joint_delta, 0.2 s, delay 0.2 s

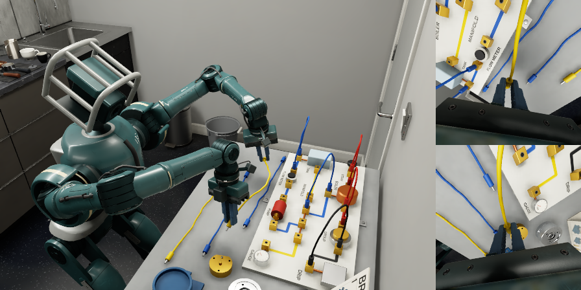R joints 121 14 -109 85 -71 89 -6, 492 -62 99, 14 -17 -97, 93 -31 19, 12. L joints 125 45 -115 96 -79 90 -26, 499 272 98, 15 17 -97, -93 -31 -19, 12. Torso joints 276. Base. Camera 749 -781 844, -32 78 -54, 93 37 -2

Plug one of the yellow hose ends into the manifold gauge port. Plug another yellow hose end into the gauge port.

R517573513544476386591488 L476452550442534397605488 B500500500
